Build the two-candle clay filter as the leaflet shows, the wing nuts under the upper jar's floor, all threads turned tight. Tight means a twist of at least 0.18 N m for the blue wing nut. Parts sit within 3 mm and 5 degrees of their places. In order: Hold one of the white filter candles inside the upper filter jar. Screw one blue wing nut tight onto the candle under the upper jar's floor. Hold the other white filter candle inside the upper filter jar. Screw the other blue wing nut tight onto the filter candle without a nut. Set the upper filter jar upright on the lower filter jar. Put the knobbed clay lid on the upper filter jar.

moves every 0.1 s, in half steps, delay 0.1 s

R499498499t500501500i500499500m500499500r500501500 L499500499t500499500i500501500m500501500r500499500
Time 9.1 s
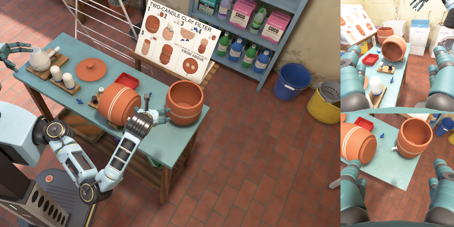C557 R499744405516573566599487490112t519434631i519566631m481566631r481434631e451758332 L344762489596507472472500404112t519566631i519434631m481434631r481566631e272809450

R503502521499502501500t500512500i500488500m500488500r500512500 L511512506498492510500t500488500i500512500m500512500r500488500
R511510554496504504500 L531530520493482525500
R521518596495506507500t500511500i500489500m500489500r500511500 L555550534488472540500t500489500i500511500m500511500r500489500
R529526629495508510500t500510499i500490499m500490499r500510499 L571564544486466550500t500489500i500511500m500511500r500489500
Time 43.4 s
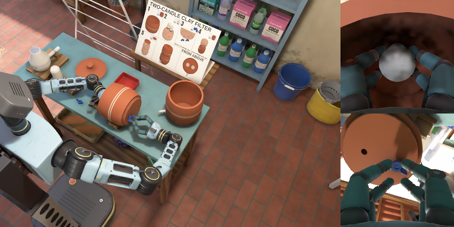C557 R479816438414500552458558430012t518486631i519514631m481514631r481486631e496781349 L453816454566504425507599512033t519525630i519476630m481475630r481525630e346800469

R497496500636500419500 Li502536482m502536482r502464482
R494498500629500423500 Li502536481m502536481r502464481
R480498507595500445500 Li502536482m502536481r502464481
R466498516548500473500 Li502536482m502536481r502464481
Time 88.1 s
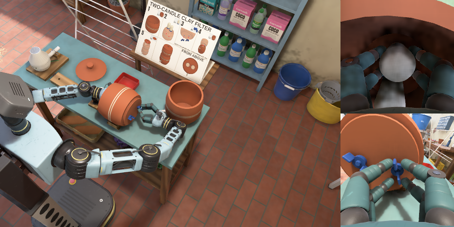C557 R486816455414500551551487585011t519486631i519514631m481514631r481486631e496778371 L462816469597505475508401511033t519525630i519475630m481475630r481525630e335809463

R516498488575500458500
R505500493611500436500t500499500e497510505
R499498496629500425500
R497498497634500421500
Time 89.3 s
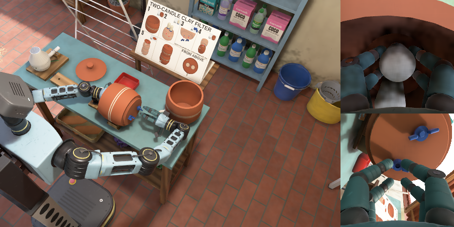C557 R489817454414500551462433436011t519486631i519514631m481514631r481486631e494784370 L462816469597505474508401511033t519525631i519475630m481475630r481525630e335809463

R497498500636500422500
R497498500636500422500
R494498500631500424500
R480496507595500445500
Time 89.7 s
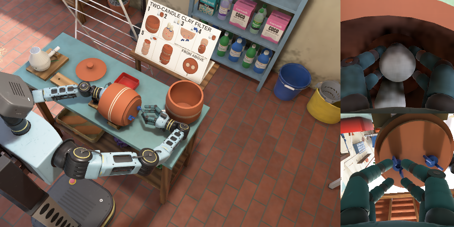C557 R489817454414500551449512415011t519486631i519514631m481514631r481486631e493786370 L462816469597505474508401511033t519525631i519475630m481475630r481525630e335809462

R466496516554500468500
R468498515
hold
hold
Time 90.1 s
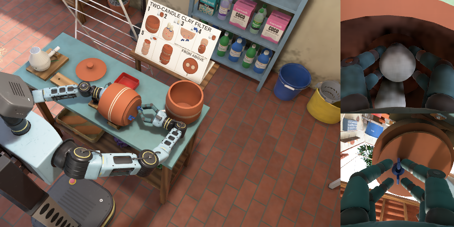C557 R485816456414500551453539421011t519486631i519514631m481514631r481486631e493787369 L462816469597505474508401511033t519525631i519475630m481475630r481525630e335809462

hold
hold
R496498498459500523500
R496498498418500546500
R496498498386500567500
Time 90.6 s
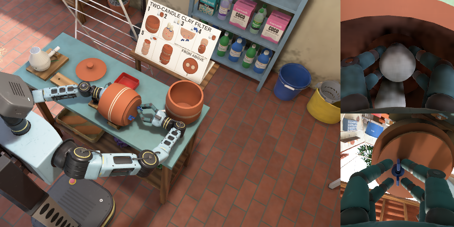C557 R485816456414500551451528418011t519486631i519514631m481514631r481486631e493786369 L462816469597505474508401511033t519525631i519475630m481475630r481525630e335809462

R496498498371500575500
R496498498365500577500e506482510
R496498498364500578500t499500501
R497498497364500578500
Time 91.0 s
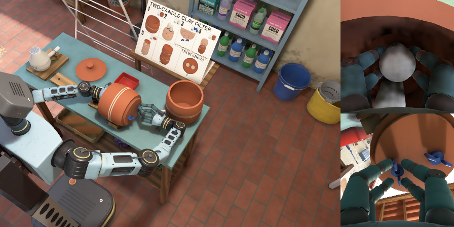C557 R484817456414500551455451425011t519486631i519514631m481514631r481486631e494784369 L462816469597505475508401511033t519525630i519475630m481475630r481525630e335809463

R496496498364500578500
R496498498364500578500t500501500
R496496498364500578500
R496496498364500578500
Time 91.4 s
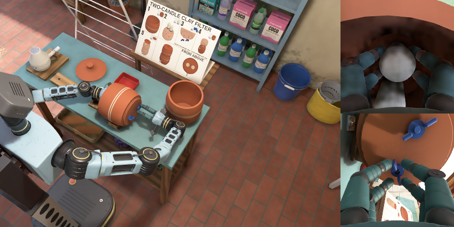C557 R484817456414500551490402484012t518485632i519514631m481515631r481486631e495781370 L462816469597505475508401511033t519525631i519475630m481475630r481525630e335809463

R496496498362500580500e503482513
R497498500362502580500t500502499
R497498500364502578500
R497498500364502578500
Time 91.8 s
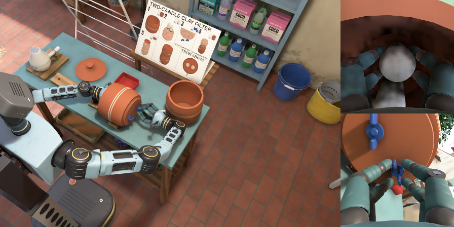C557 R484816456414500551532422554011t518486631i519514631m481514631r481486631e495779371 L462816469597505475508401511033t519525630i519475630m481475630r481525630e335809463

R500496497371500575500
R515496490405500555500
R528496480453500528500
R527498482518500490500
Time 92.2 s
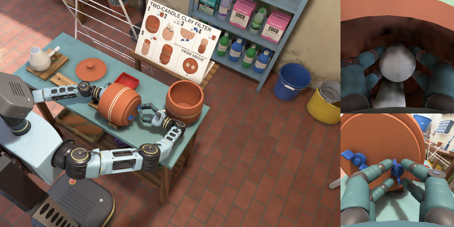C557 R485816456414501551550484585011t518486631i519514631m481514631r481486631e496777372 L462816469597505475508401511033t519525630i519475630m481475630r481525630e335809463

R516500485575500458500
R505500493611500436500t501500500
R499500496629500425500t500499500e496510501
R496498498634500421500
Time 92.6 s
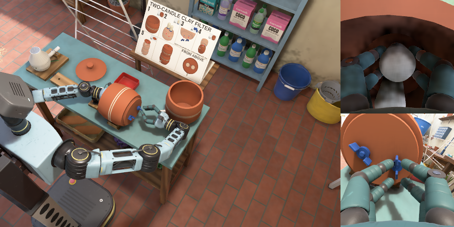C557 R489816454414500551543445572010t519487631i519514631m481514631r481486631e495779371 L462816469597505474508401511033t519525631i519475630m481475630r481525630e335809463

R497498500636500422500
R497498500636500422500
R497500500636500422500
R499500499635500420500
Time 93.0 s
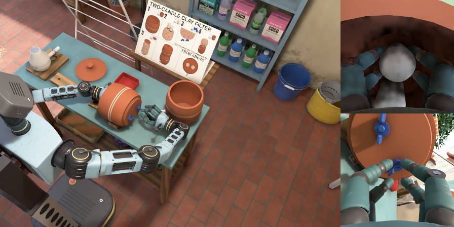C557 R489816454414500551507401511011t518486631i519514631m481514631r481486631e495781371 L462816469597505474508401511033t519525631i519475630m481475630r481525630e335809462

R499498499635500420500
R499498499636500419500
R497498500638500420500
R497498500638500420500
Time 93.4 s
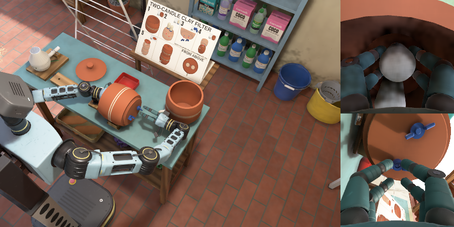C557 R489817454414500551466425443011t518486631i519514631m481514631r481486631e494783370 L462816469597505474508401511033t519525631i519475630m481475630r481525630e335809462

R497498500636500422500e494510502
R497498500635500420500
R494498500629500425500
R480498507595500445500
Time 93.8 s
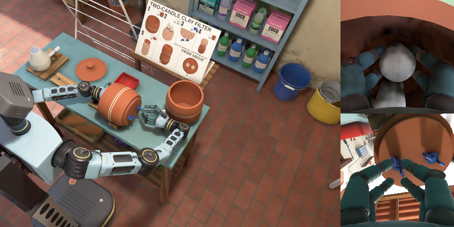C557 R489817454414500551449502414011t518486631i519514631m481514631r481486631e493785370 L462816469597505474508401511033t519525631i519475630m481475630r481525630e335809463

R466498516548500473500
R468498515482500510500
R478498509425500542500
R489498502389500564500
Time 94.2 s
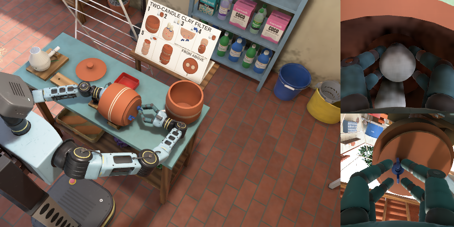C557 R485817456414500551451527417011t518486631i519514631m481514631r481486631e493786369 L462816469597505474508401511033t519525631i519476630m481475630r481525630e335809463

R494498500372502573500
R496498498367502576500e508480506
R496496498365500577500
R496498498364500578500
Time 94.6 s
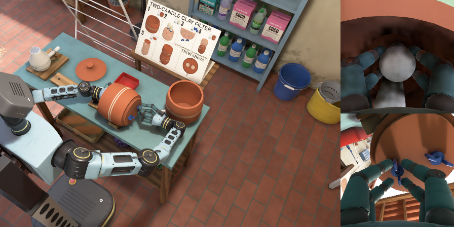C557 R484817456414500552455451425011t518486631i519514631m481514631r481486631e494783369 L462816469597505475508401511033t519525630i519475630m481475630r481525630e335809463

R496498498364500578500
R496498498362500580500
R496496498364500581500
R496496498365500580500t501501500
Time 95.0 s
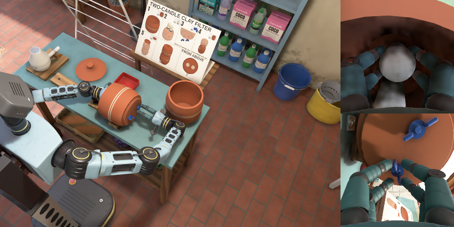C557 R484817456414500551490402484012t518486631i519514631m481514631r481486631e495781370 L462816469597505475508401511033t519525630i519475630m481475630r481525630e335809463

R496496498364500578500
R497496500364500578500e502482511
R497498500364500578500t500501500
R497498500364500578500
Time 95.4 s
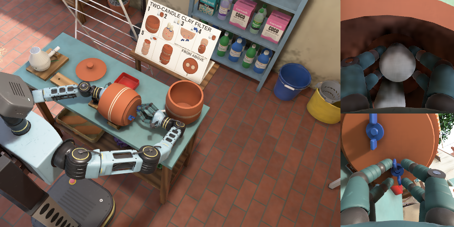C557 R484816456414500551532422554012t519486631i519514631m481514631r481486631e495778371 L462816469597505474508401511033t519525630i519475630m481475630r481525630e335809463

R497498500371500575500
R496498498405500555500
hold
hold
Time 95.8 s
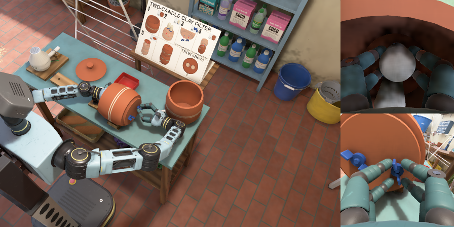C557 R484816456414500551550484585012t519486631i519514631m481514631r481486631e496777372 L462816469597505475508401511033t519525630i519475630m481475630r481525630e335809463

R497498497493502504500t499501500
hold
hold
R497496500500500500500
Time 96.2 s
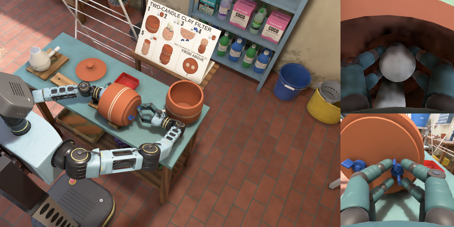C557 R484816456414500552551491585011t518486631i519514631m481514631r481486631e496777372 L462816469597505474508401511033t519525630i519475630m481475630r481525630e335809463

Rt500501500
R499498499
R515498490
R527498482506500495500t501502499
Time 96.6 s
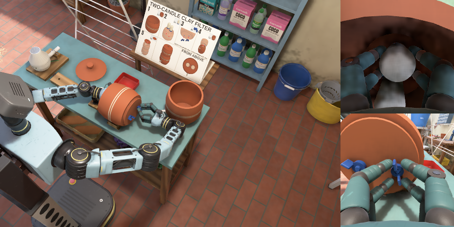C557 R485816456414500551551491585012t518486632i519514631m481514631r481486631e496777372 L462816469597505475508401511033t519525630i519475630m481475630r481525630e335809463

R527498482540500475500
R516498485581500452500
R505500493613498434500t500499500e494510505
R500500497629500425500
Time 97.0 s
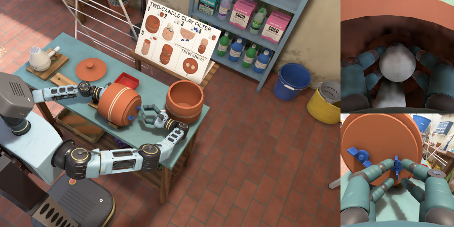C557 R488816454414500552546454576010t519487631i519514631m481514631r481486631e496778371 L462816469597505474508401511033t519525631i519475630m481475630r481525630e335809463

R497500500634500421500
R496500498636500422500
R497498497635500420500
R497498497635498420500
